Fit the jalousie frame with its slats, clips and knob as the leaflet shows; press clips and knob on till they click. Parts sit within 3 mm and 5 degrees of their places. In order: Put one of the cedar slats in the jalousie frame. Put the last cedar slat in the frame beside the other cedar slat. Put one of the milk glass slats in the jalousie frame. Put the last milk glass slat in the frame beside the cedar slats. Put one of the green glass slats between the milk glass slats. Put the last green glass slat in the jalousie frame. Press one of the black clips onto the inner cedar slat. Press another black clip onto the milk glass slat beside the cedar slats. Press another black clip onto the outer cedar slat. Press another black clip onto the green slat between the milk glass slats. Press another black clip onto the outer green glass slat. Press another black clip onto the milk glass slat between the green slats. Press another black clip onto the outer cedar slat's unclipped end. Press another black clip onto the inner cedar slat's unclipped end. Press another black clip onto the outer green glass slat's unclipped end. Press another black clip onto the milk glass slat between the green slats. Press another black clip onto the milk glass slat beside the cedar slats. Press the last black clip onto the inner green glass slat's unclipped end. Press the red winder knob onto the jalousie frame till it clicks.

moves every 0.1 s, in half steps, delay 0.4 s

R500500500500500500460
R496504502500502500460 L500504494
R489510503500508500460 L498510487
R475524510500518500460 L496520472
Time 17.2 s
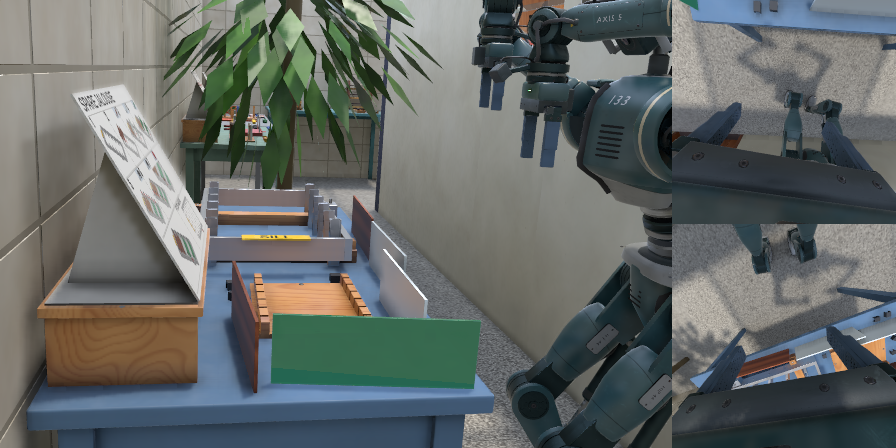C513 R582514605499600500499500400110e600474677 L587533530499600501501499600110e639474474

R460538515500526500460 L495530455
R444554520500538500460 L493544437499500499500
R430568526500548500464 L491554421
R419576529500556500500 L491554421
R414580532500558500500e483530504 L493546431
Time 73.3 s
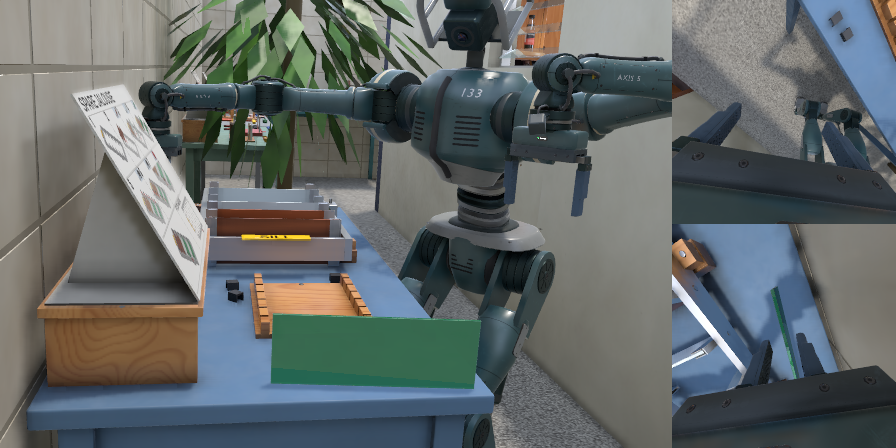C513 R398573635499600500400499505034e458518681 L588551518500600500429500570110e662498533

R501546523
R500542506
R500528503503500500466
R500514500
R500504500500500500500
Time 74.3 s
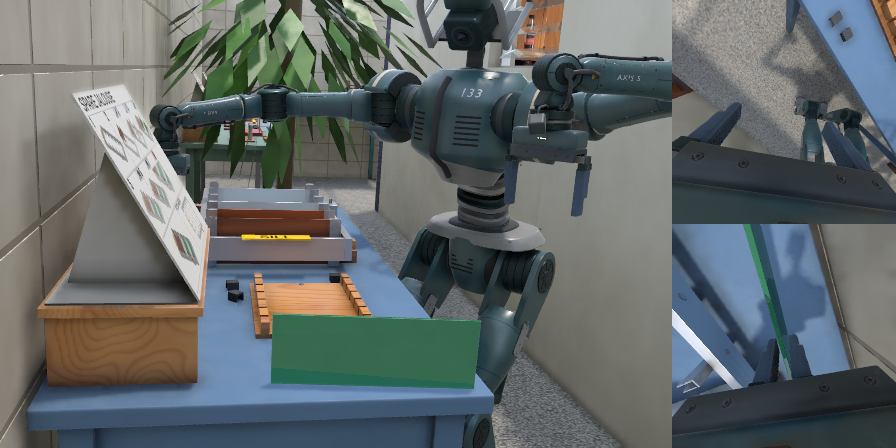C513 R399587653499600500400499505011e460523695 L588551518500600499429500570110e662498533

R500488500
R500470500
R499442499
R501420499
R501408499
R500408500
R500410500
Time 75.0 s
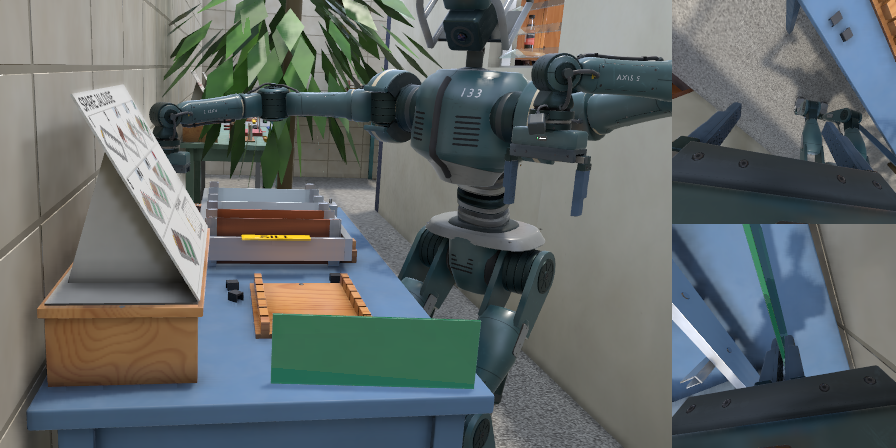C513 R399584653499600500400499505005e460522696 L588551518500600499429500570110e662498533

R500416500
R499436499e499472489
R499458499
R500478500
hold
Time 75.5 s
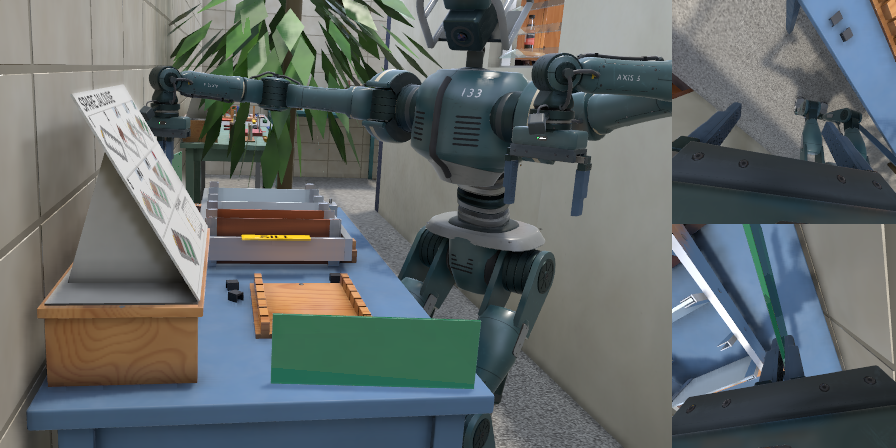C513 R399559653499600500400499505005e460514695 L588551518500600499429500570110e662498533

hold
hold
B500501500
B501503498
B502506497
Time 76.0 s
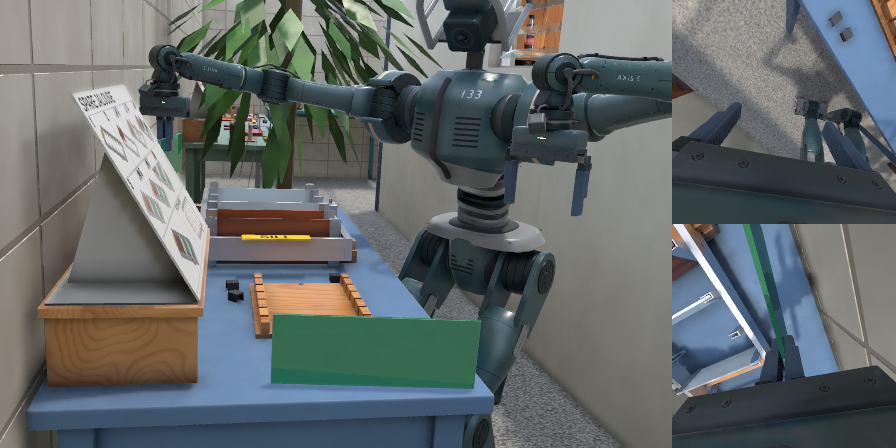C513 R399552653499600500400499505005e460511694 L588551518500600499429500570110e662499533

B503509495
B504512494
B504515492
B505518490
B506521488
B507524487
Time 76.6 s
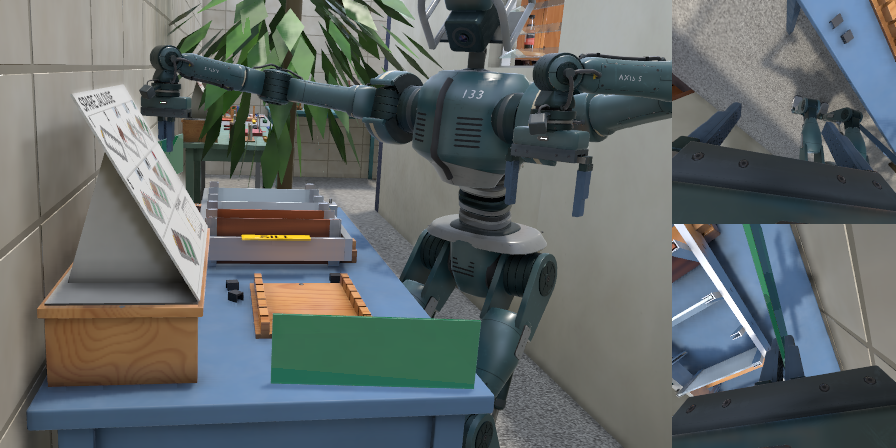C513 R400552652499600500400499506005e463511692 L588551515500600499430500571110e662499529

B508526486
B509528485
B510530484
B510532483
B510533482
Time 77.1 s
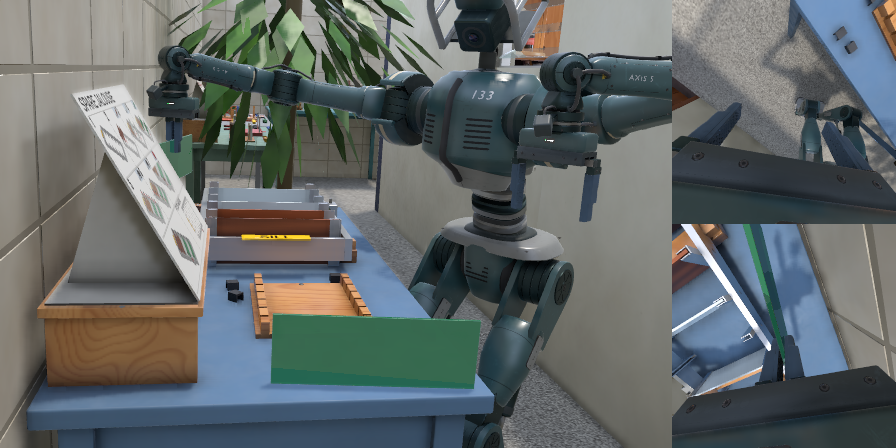C513 R406552650499600500400499510005e471511687 L588551505500600499433500574110e663499515

B511535480
B512537480
B512538479
B512539479
B512539479
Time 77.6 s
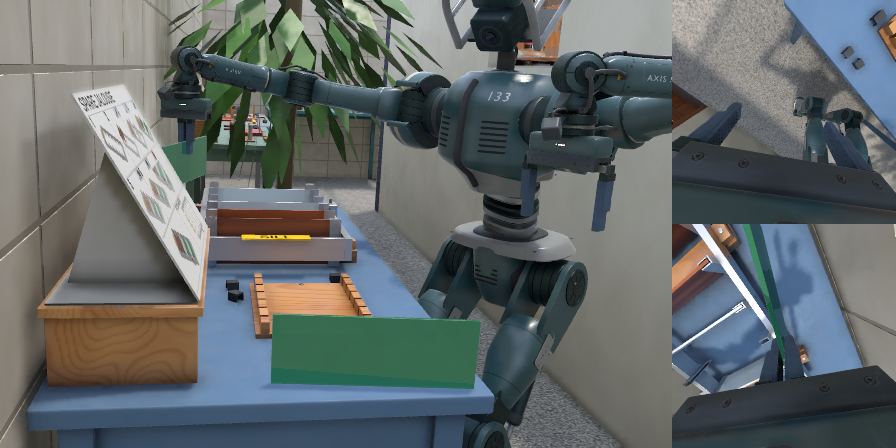C513 R414552646499600500401499516005e480511680 L587551491500600499437500578110e662499498

B512539479
B513540478
B513540478
B512539479
B512539479
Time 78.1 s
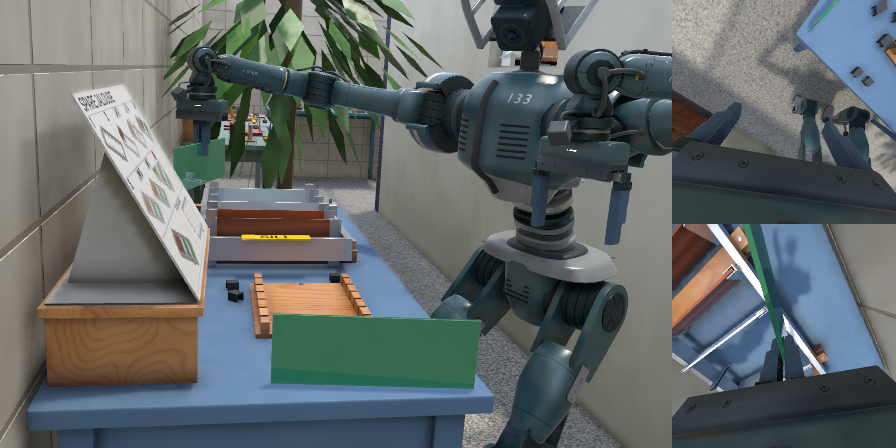C513 R426552639499600500403499524005e495511666 L585551470500600499444500583110e660499469

B512538479
B512537480
B511535481
B510533482
B510532482
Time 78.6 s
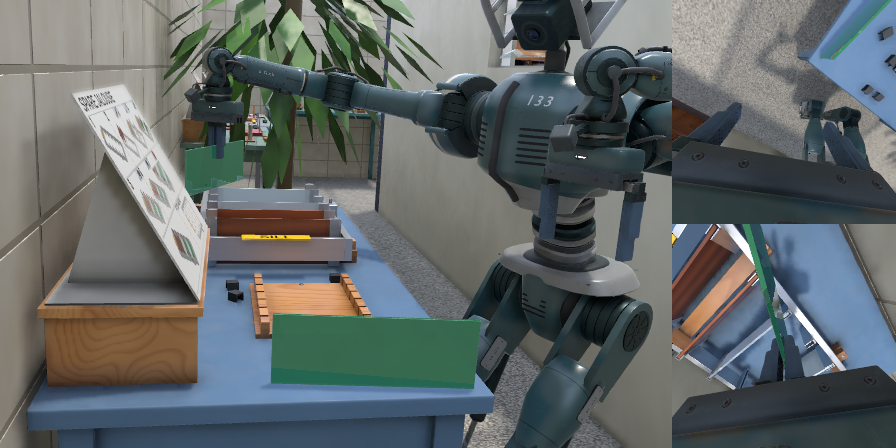C513 R435552633499600500405499531005e505511656 L582551453500600499450500587110e657499448

R500498500 B510531483
B509529485
B508526486
B507523487
B506520489
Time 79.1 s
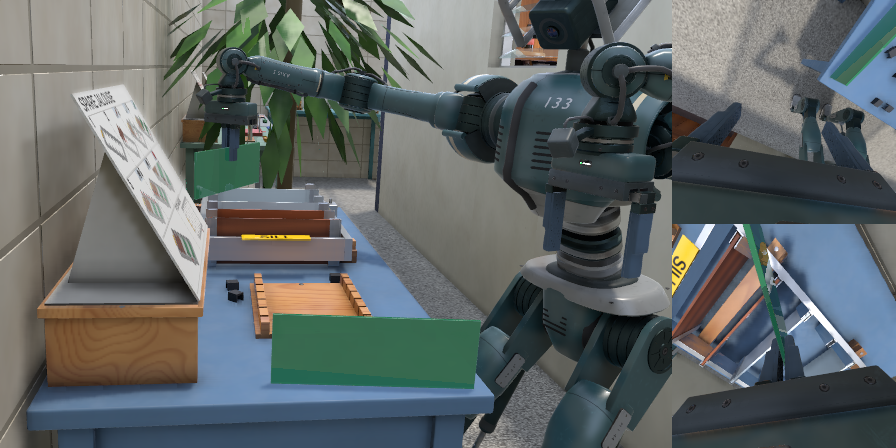C513 R443552626499600500407499538005e515511644 L577551436500600499456500590110e651499426

B505518491
B504515492
B504512493
B503509495
B502506497
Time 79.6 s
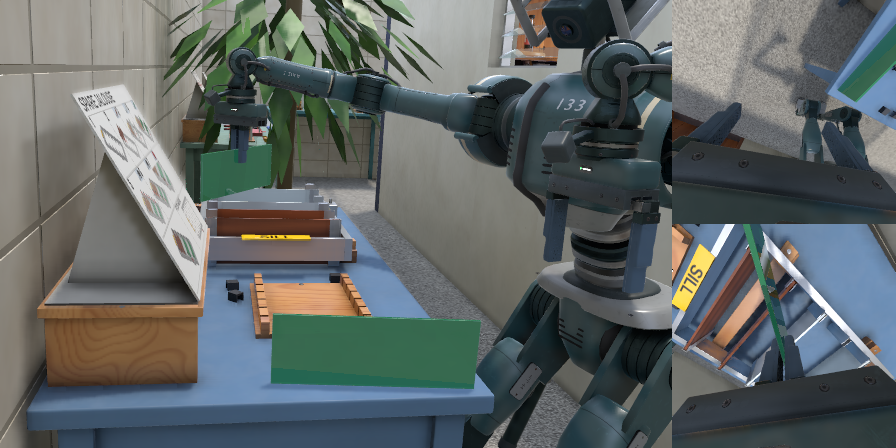C513 R449552620500600500410499543005e523511634 L572551423500600500461500592110e646499408

hold
hold
hold
R502498510500506500500
R507498522500514500500
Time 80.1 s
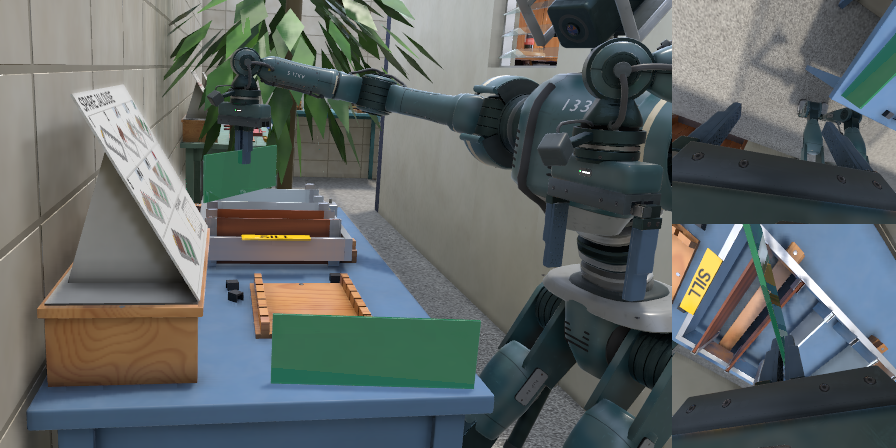C513 R451552618500600501410499544005e524511631 L571551419500600500463500593110e644499403

R512500543500528500500
R514500559500538500500
R516500569500544500500
R517500573500548500500
R519500574500548500500
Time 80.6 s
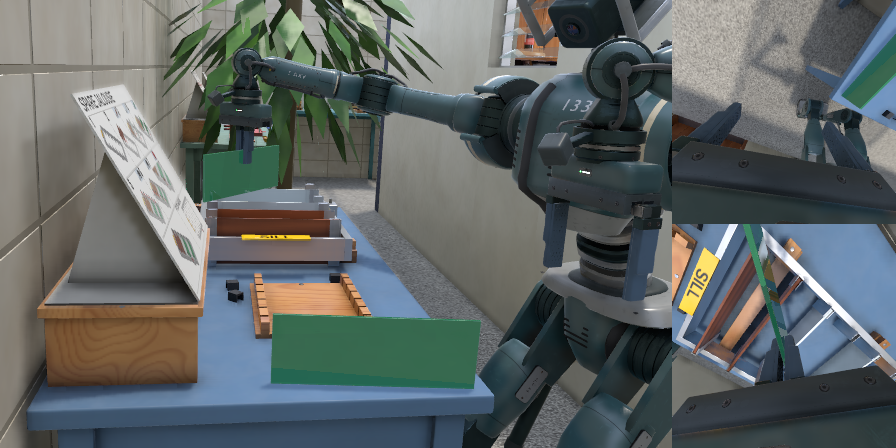C513 R452552620500600500413499549005e525512632 L571551419500600500463500593110e644499403

R519502574500548500500
R517502573500548500500
R516500571501546501500
R517500570501544501500
R516504563500540500500
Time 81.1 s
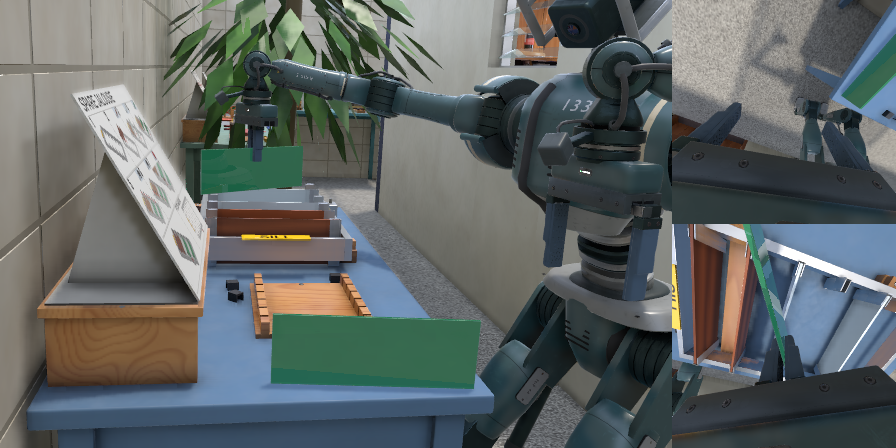C513 R456553638500600500439500579005e530513637 L571551419500600500463500593110e644499403

R510512542500528500500
R505518518500514500500
R503512506
hold
hold
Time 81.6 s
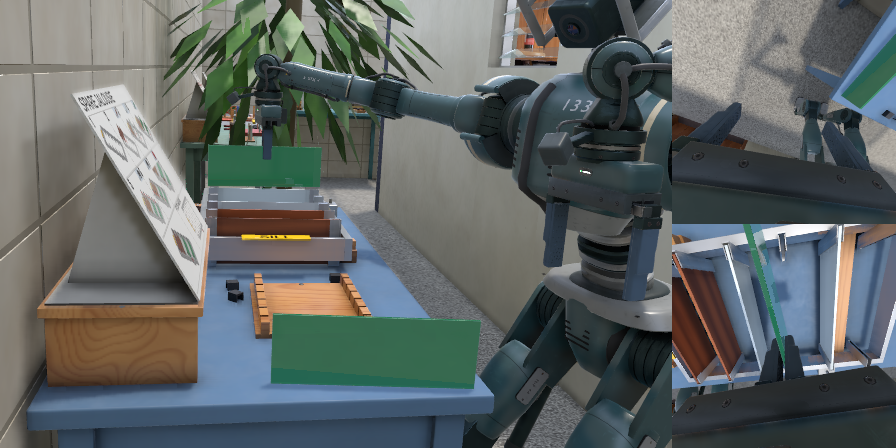C513 R461554657500600500478500597005e533513640 L571551419500600499463500593110e644499403

hold
hold
hold
R500496497
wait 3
R499504499
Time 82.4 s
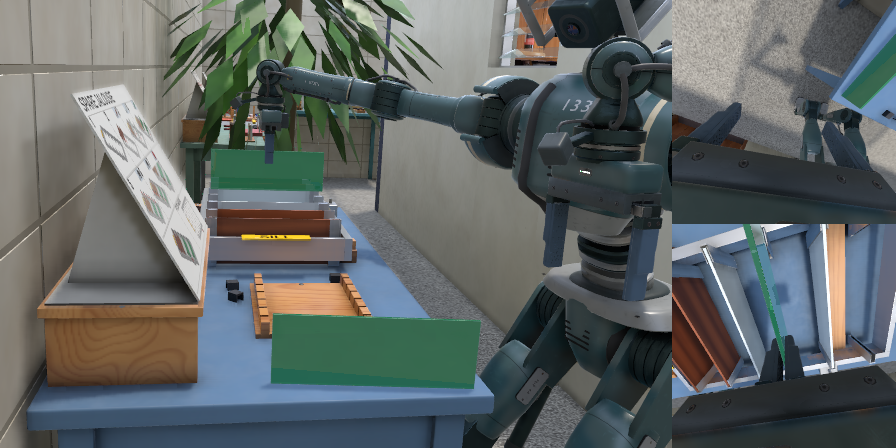C513 R462557660500600500484500599005e533514640 L571551419500600499463500593110e644499403

R497510497
R499514499
R501514499
R503512500
R500508500
R500504500
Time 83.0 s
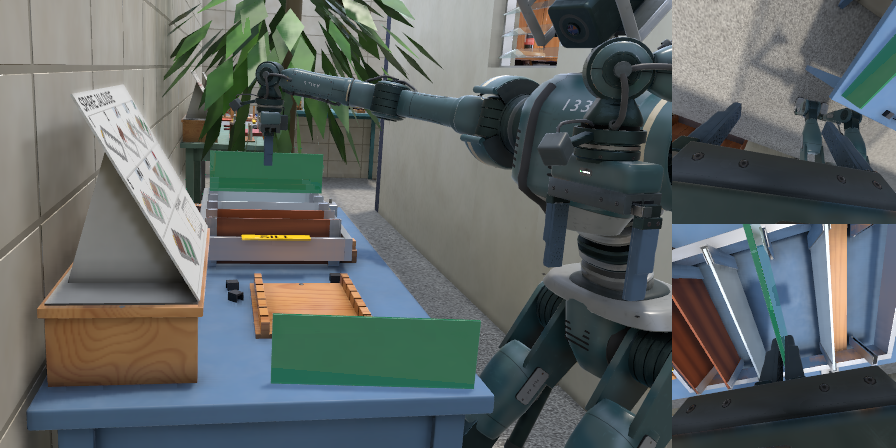C513 R461559659500600500484500599005e533515640 L571551419500600499463500593110e644499403

hold
hold
hold
hold
R501510499
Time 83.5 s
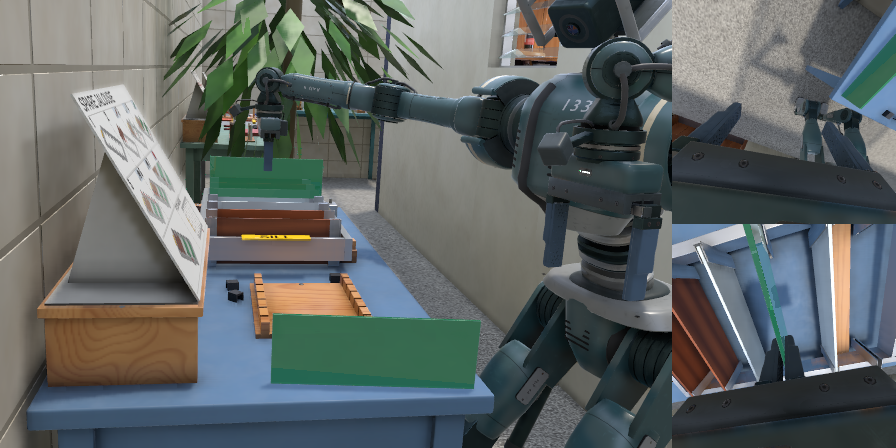C513 R461562659500600500484500599005e534516641 L571551419500600499463500593110e644499403

R501524499
R500544500
R500558500
R501566499
R501564499
R501552499
R499538499
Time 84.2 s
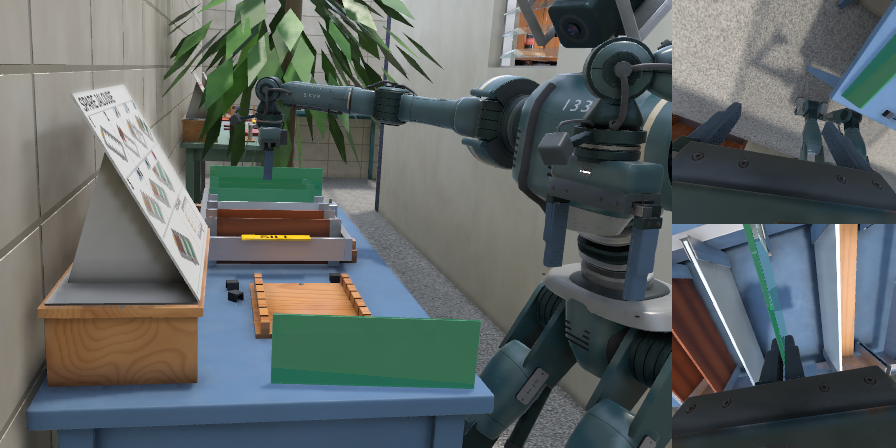C513 R461569659500600500484500599005e534517641 L571551419500600499463500593110e644499403

R499526499
R501518499
hold
R501502499
hold
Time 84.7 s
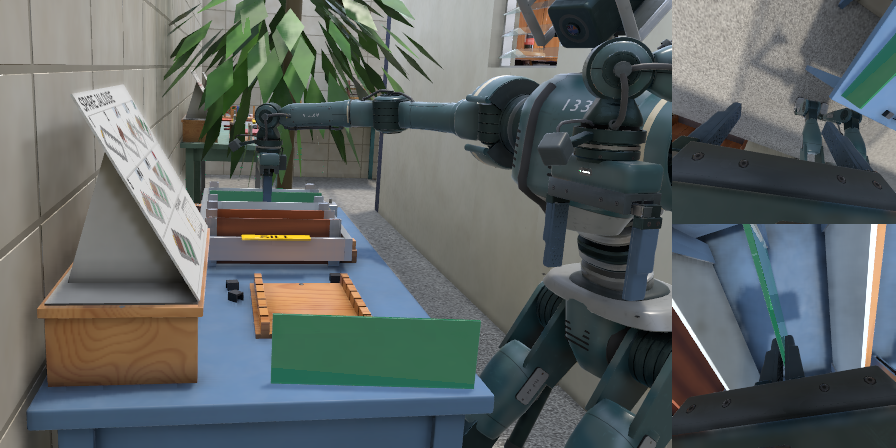C513 R461584659500600500484500599005e534522641 L571551419500600499463500593110e644499403

hold
R500502500500500500510
R500500500500500500515
hold
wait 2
R500498500
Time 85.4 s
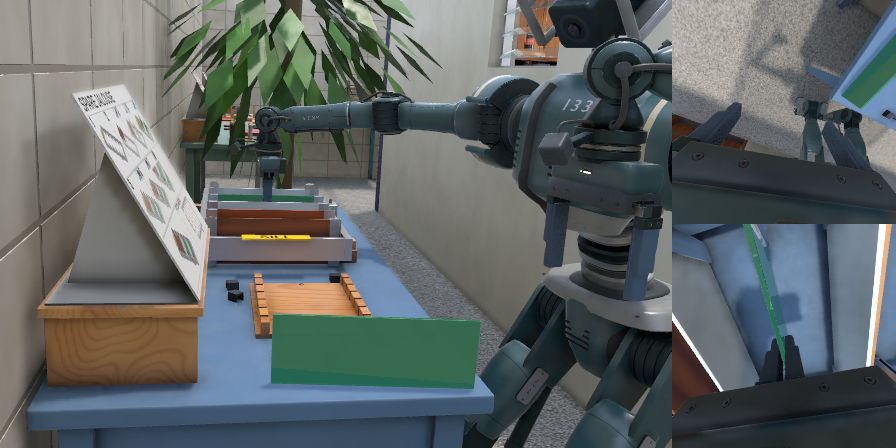C513 R461585659500600500483500599014e534523641 L571551419500600500463500593110e644499403

R500488500
R501474499
R503446494500498500500
R505422486500494500514
R515416460500484500500
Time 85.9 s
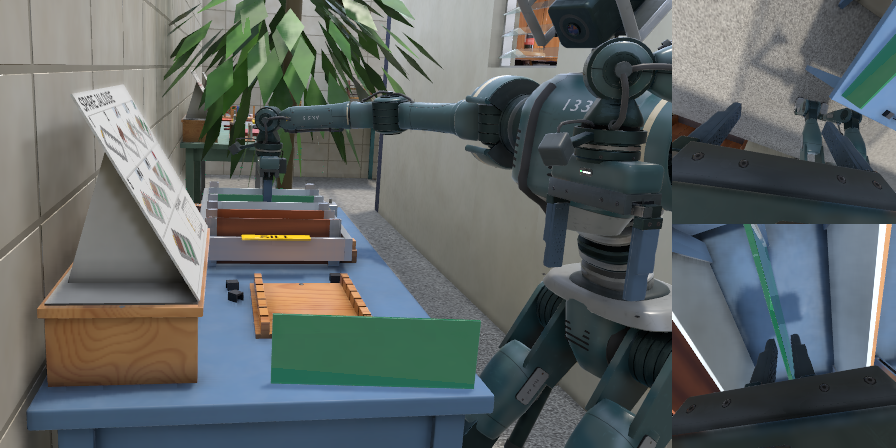C513 R461584659500600500484500599020e534522641 L571551419500600500463500593110e644499403

R528426431499470499500
R539456401499456499500
R547486380501448499500
R551502370501444499500
R551506367499444499500
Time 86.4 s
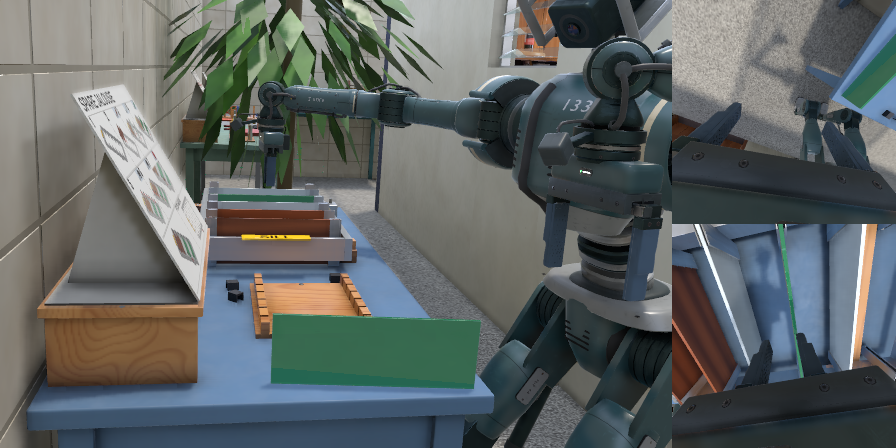C513 R464566651499600500472500596034e539518645 L571551419500600499463500593110e644499403

R552508369497444497500
R552510369497444497500e490494493 Le500500500
R549508369499444499500
R549506369499444499500
R552510369498442496500
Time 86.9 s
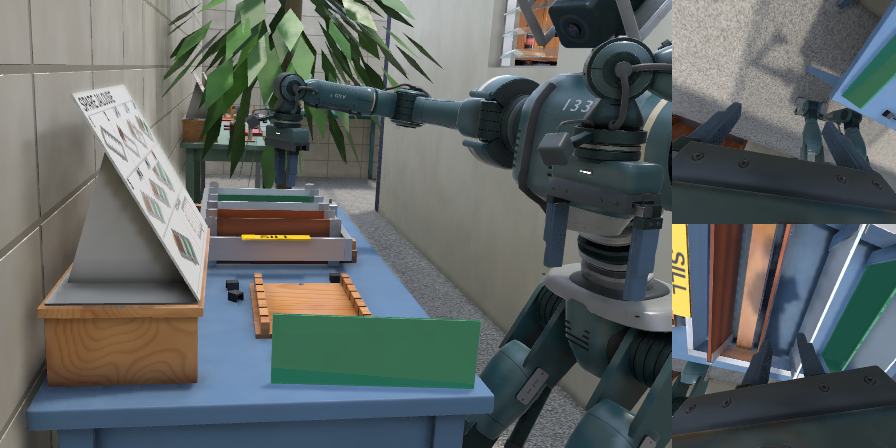C513 R477565618499600501429499571034e545519649 L571551419500600499463500593110e644499403

R551508370497444497500
R551508370499444499500e443486450
R551508370499444499500
R549506369499444499500
R551506370499444499500
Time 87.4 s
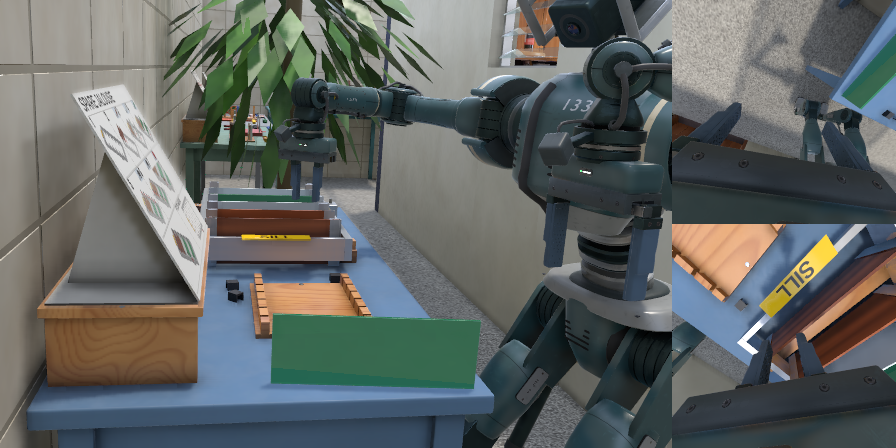C513 R489566587500600501405499531034e539518645 L571551419500600499463500593110e644499403

R549506372499444499500
R549506372499444499500
R549506372499444499500e447490386
R548506373499446501500
R548506373499446501500
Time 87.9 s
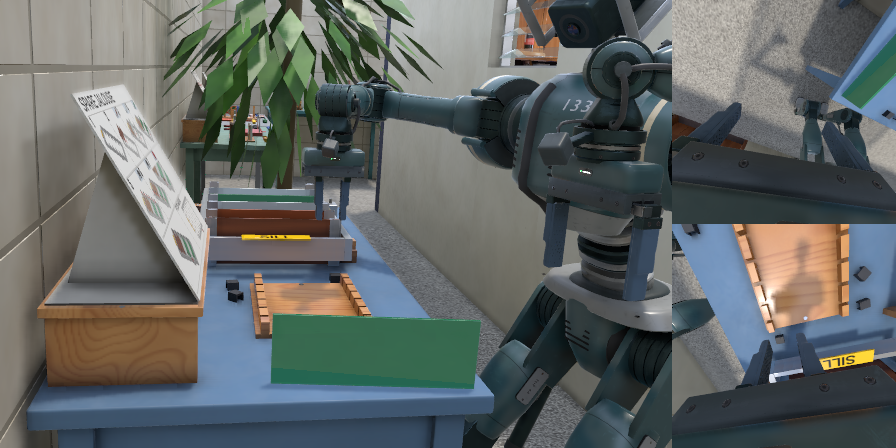C513 R504568549500600500403500474034e518515622 L571551419500600499463501593110e644499403

R549506372499444499500
R548506373499446499500
R548506373497446500500
R547506372497444500500
R547506372497444500500
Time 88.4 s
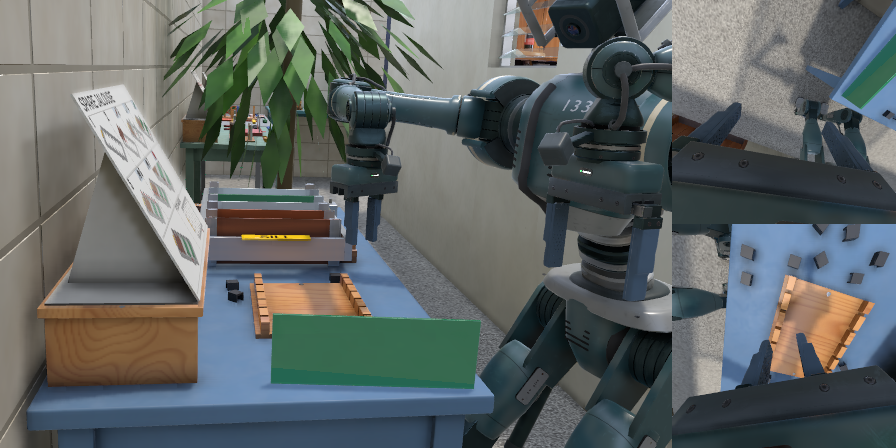C513 R517570514500600501429501429034e507514588 L571551419500600499463501593110e644499403

R547506372499446501500
R545504376499448501500
R539504392499454499500
R530504414497462500500
R519502441497474500500
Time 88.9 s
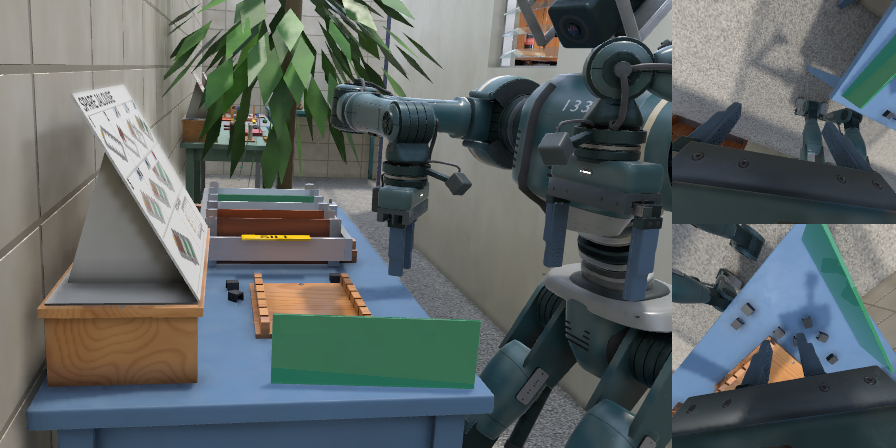C513 R530571480500600501473500404034e513516553 L571551419500600499463501593110e644499403

R511502464499484501500
R502500483
R498500496
hold
hold
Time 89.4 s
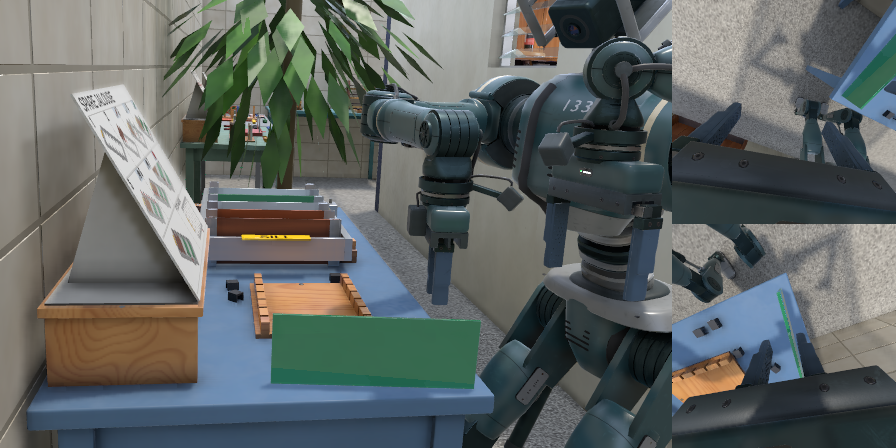C513 R538572460500600500503500400034e523517535 L571551419500600499463500593110e644499403

hold
hold
hold
R499502501
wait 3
R490502499
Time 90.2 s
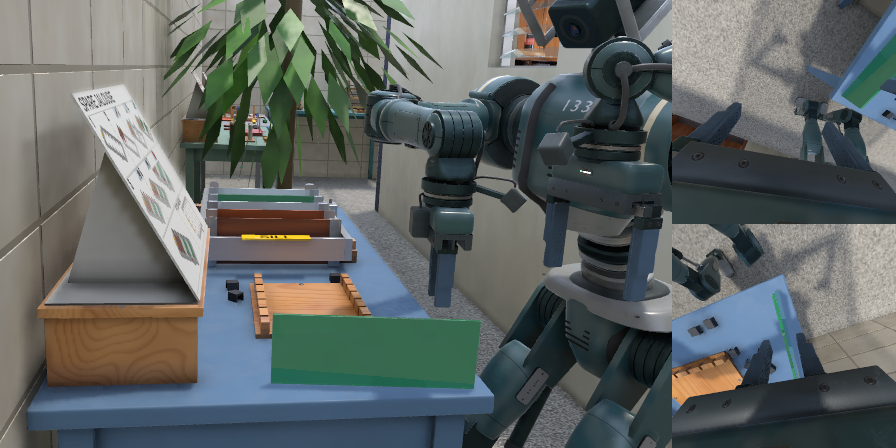C513 R538572459500600500504500400034e525517533 L571551419500600500463500593110e644499403

R474508498
R450514498
R435520497
R423524498
R425528496
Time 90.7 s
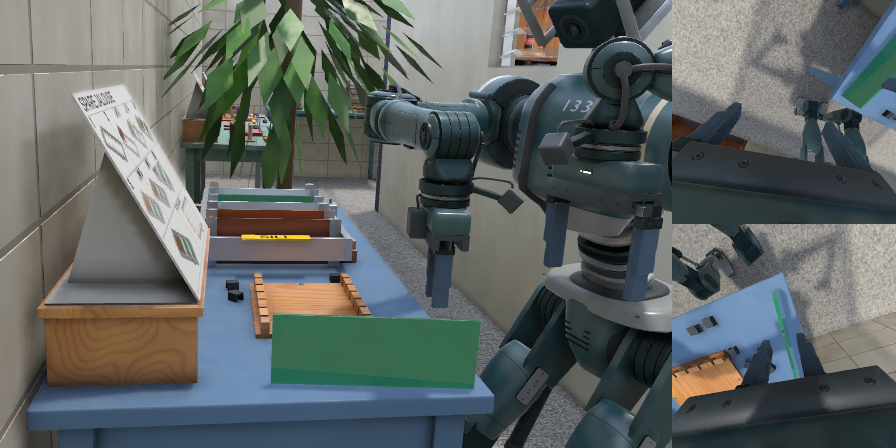C513 R535573459500600500504500400034e524518533 L571551419500600500463500593110e644499403

R449538497
R477546498
R496540499
R500528500499498501466
R500514500
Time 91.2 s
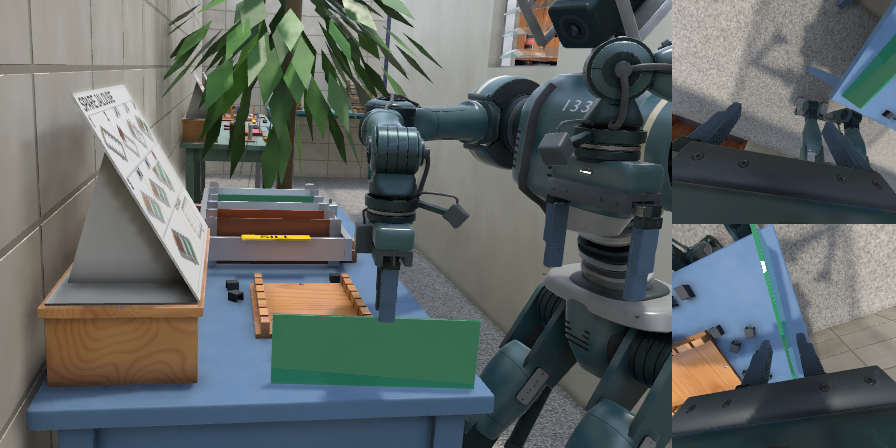C513 R519579458500600500504500400034e524521533 L571551419500600499463500593110e644499403

R500506500500500500500
hold
hold
hold
hold
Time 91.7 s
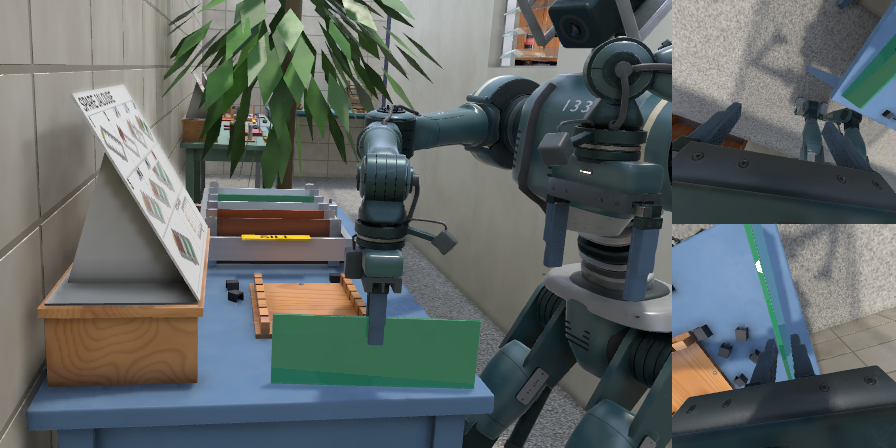C513 R517587458500600500505500400015e525525533 L571551419500600499463500593110e644499403

hold
R500488500
R500472500
R500448500
R500428500
R500416500
R502414504
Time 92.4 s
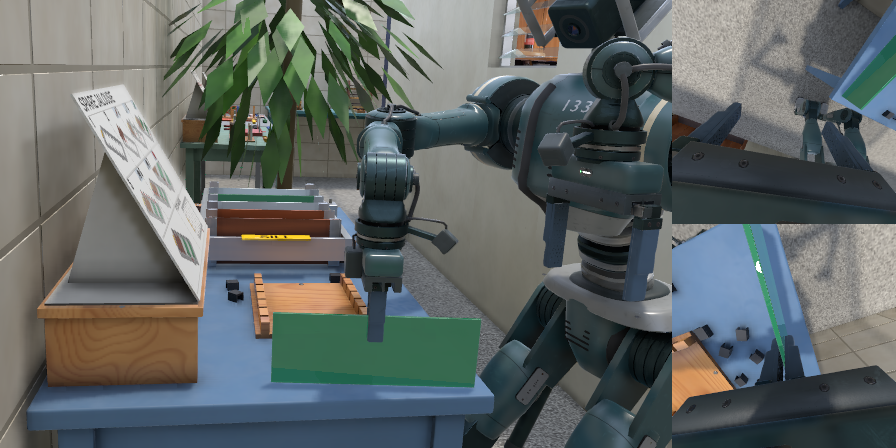C513 R517585458500600500505500400005e525524533 L571551419500600500463500593110e644499403

R500420521
R501430544
R503450576
R508470607
R508482624
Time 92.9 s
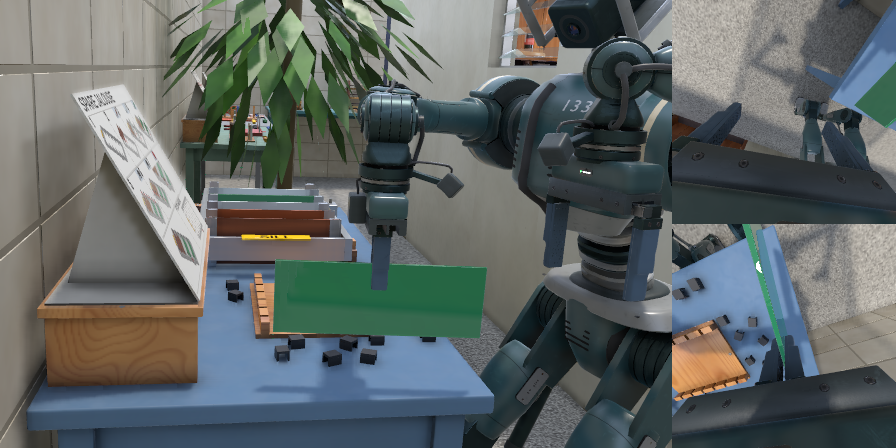C513 R518564460500600500505500400005e523513535 L571551419500600500463500593110e644499403

R507488628
R509488630
R509488630
R509488627e491494619
R508488621e500498619
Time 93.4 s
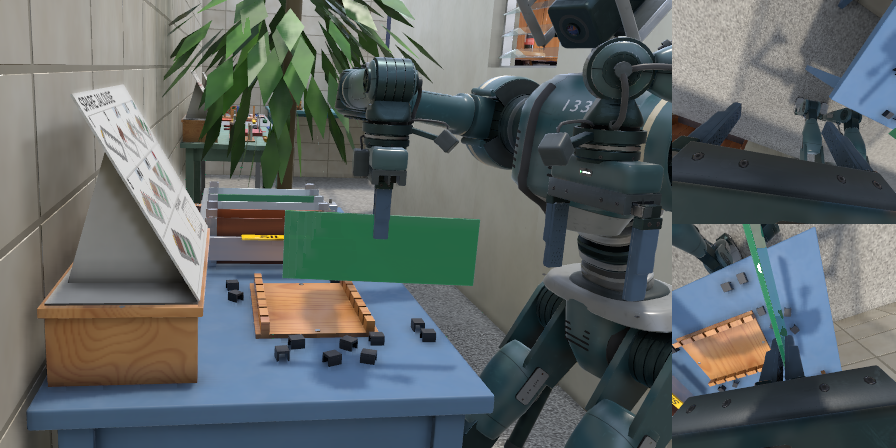C513 R519556487499600499505499400005e510509562 L571551419500600500463500593110e644499403

R508490607e508500604
R507492587e512500584
R506494559
R503496535
R501498517
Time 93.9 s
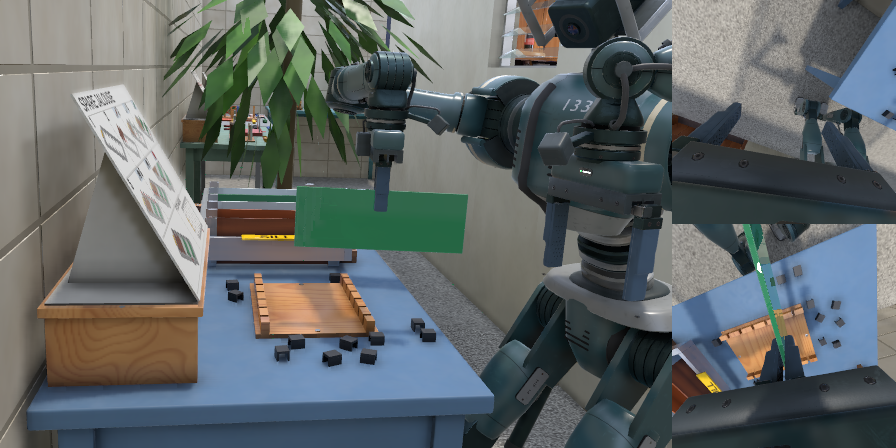C513 R521553517499600499505499400005e508509588 L571551419500600500463500593110e644499403

hold
hold
hold
B502498498
B508493492
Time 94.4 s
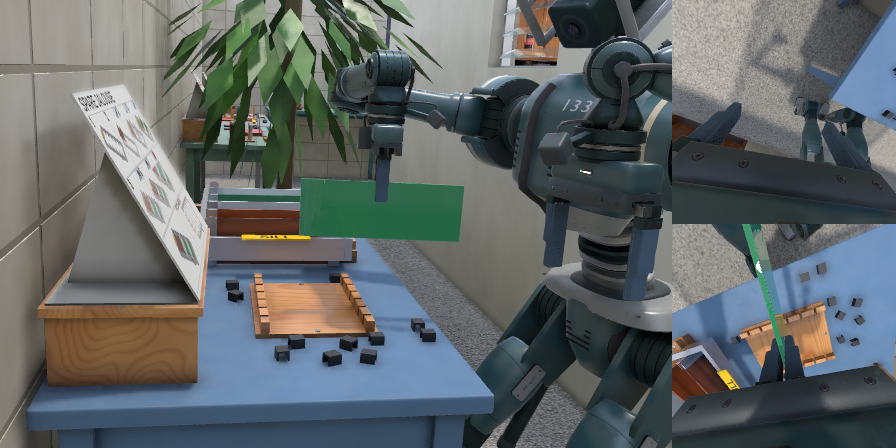C513 R522553529500600500505500400005e510509602 L571551419500600500463500593110e644499403

B516486484
B524478477
B530472471
B534468467
B536466464
B536465464
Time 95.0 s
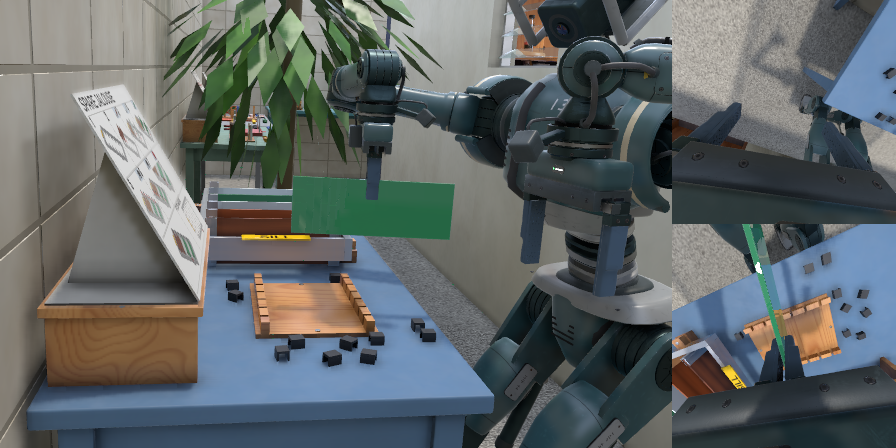C513 R516553533499600500501500400005e508509606 L562551422500600500466500594110e637499404

B533468467
B528473472
B522480478
B514487485
B506494493
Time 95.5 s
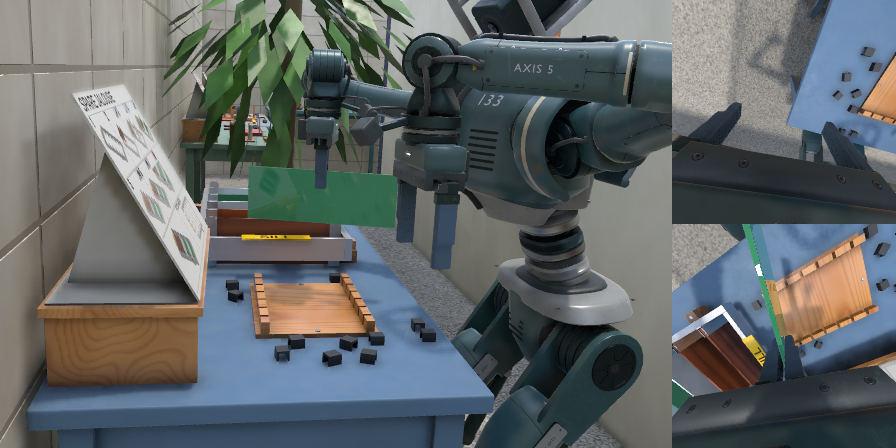C513 R491553559500600500488500401005e493509633 L521551443500600499479501598110e591499415

hold
hold
hold
hold
hold
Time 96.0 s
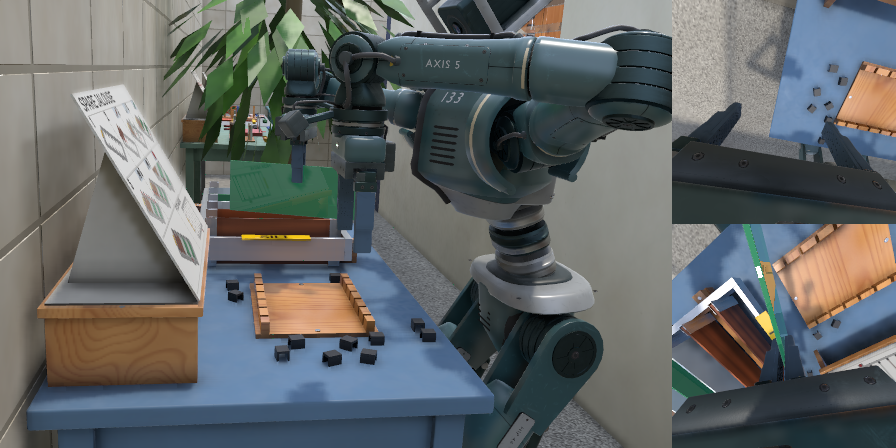C513 R485553569500600500483500401005e489509643 L509551451500600499484501599110e577499420

hold
R499498510500506500500
R494498524500514500500
R489498547500526500500
R486498563500538500500
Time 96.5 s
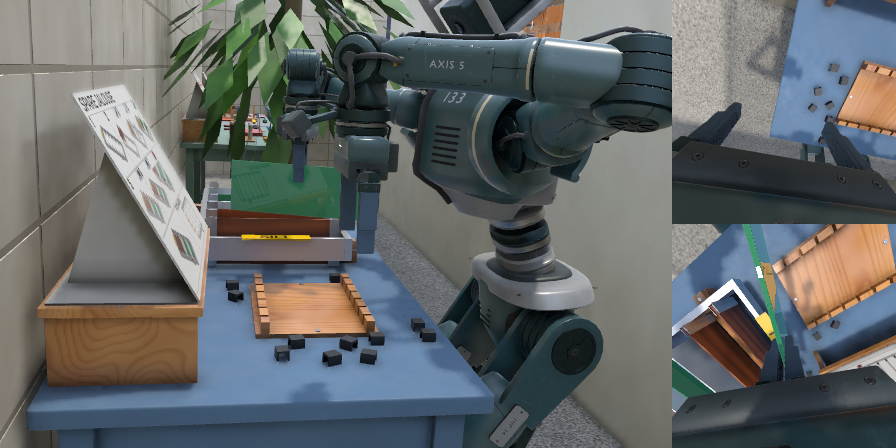C513 R485553568500600500483500401005e489509642 L509551450500600500484500599110e577499419

R484500574500546500500
R481500580500548500500
R481500583500550500500
R481498583500548500500
R481498583500548500500
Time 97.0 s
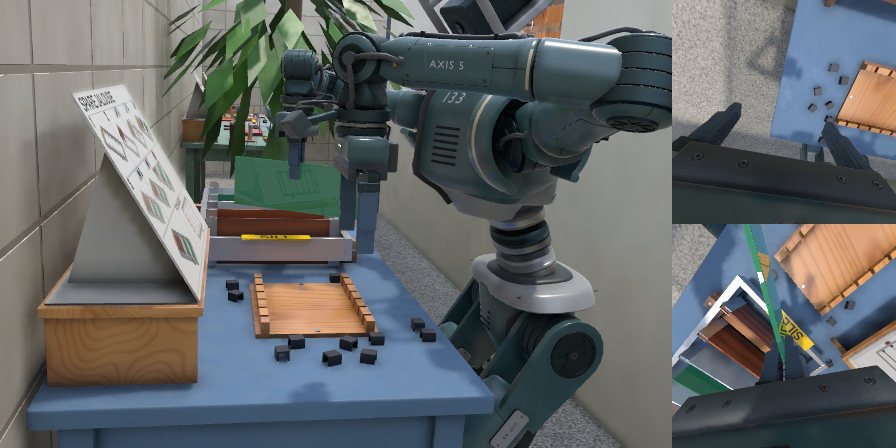C513 R482553581500600500457499410005e496511654 L509551451500600500484500599110e577499419

R481498583500550500500
R481498583501550501500
R481498580503548500500
R481498580500548500500
R481500580500548500500
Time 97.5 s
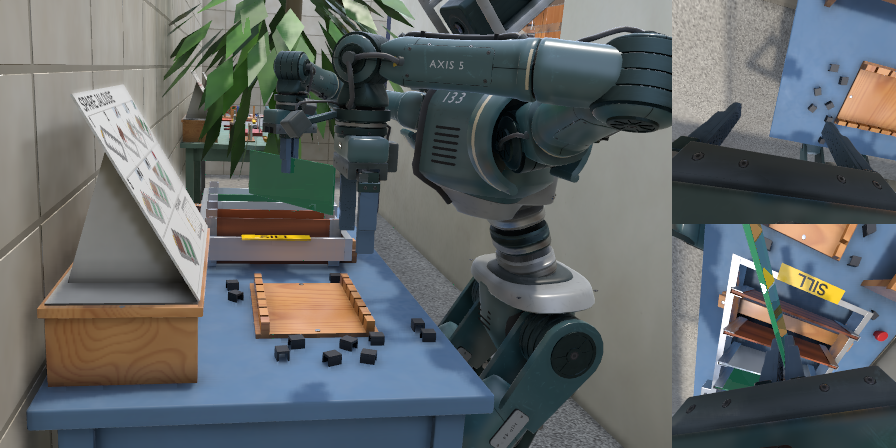C513 R477553602500600499424499435005e508513667 L509551451500600500484500599110e577499419

R481500583500550500500
R481498583500548500500
R480498582500548500500
R481498580500548500500
R482500581500550500500
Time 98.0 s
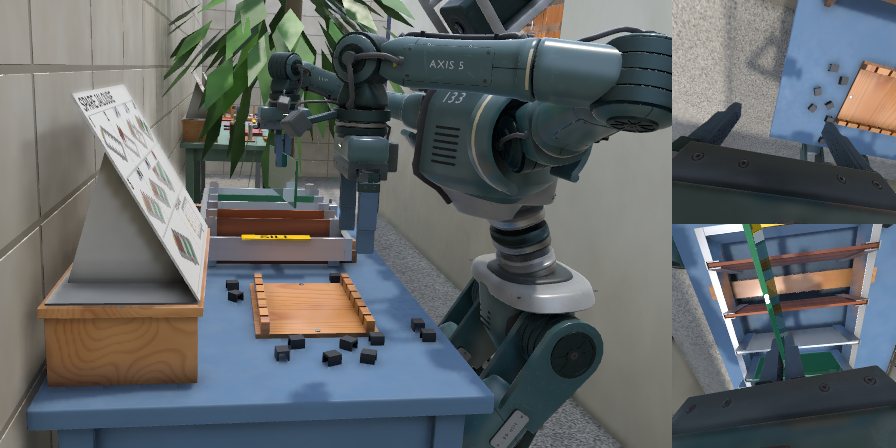C513 R472554624499600500403499476005e522516676 L509551451500600500484500599110e577499419

R481500583501548501500
R481498583501548501500
R481498580500548500500
R480498582500550500500
R480498582500548500500
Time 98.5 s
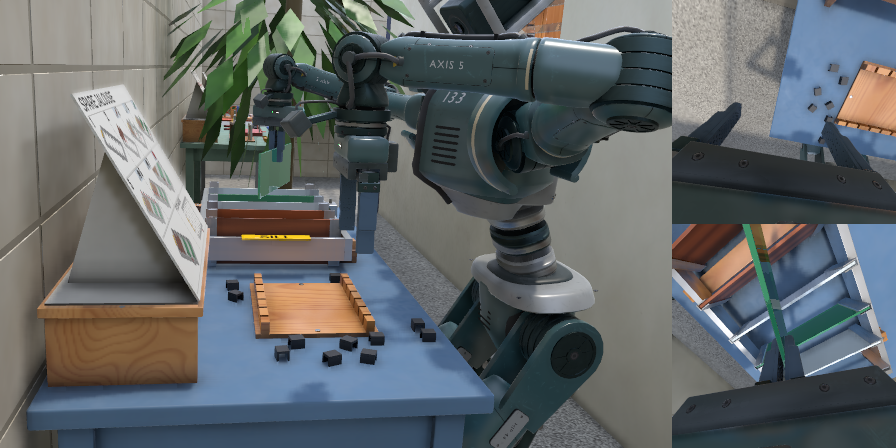C513 R467554646499600499402500522005e531518680 L509551451500600500484500599110e577499419

R481498583500550500500
R482500581503550500500
R480500582503548500500
R480498582500548500500e484490494 Le500500500
R480498582500548500500
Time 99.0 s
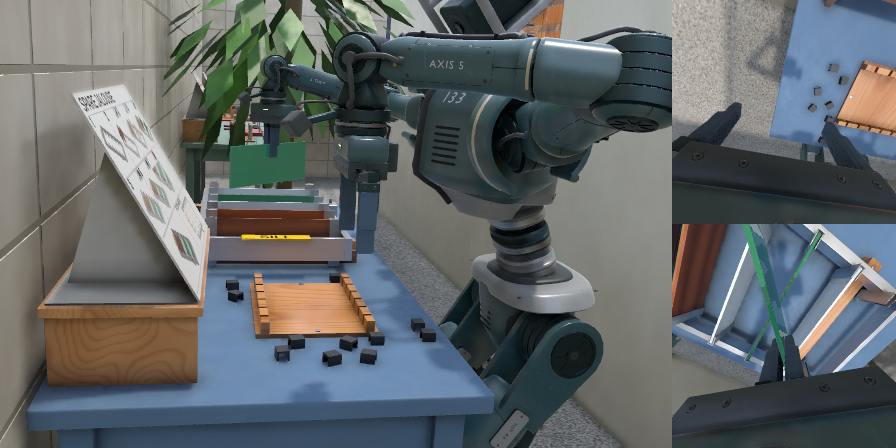C513 R462554669499600499422500563005e534518681 L509551451500600500484500599110e577499419

R480496582501548501500
R481500577501546501500
R482502567501542501500
R488510546501528501500
R492516520501512501500
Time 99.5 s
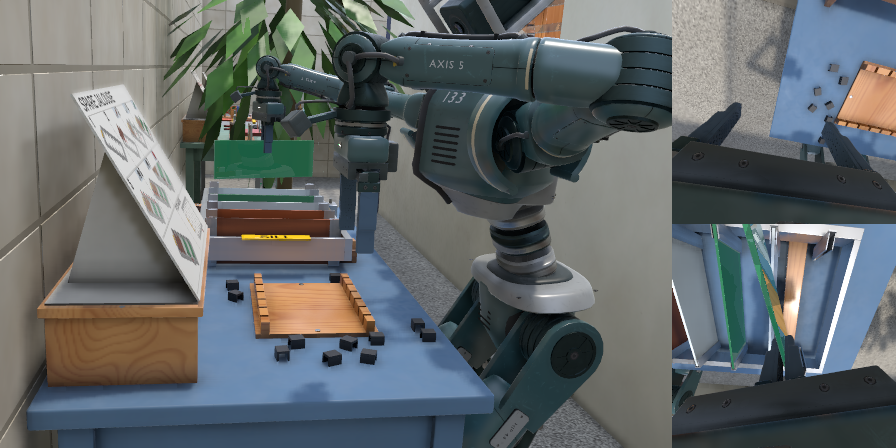C513 R457555691500600499458500591005e530517680 L509551451500600500484500599110e577499419

R497512506
R500502500500500500500
hold
R499496499
R499496499
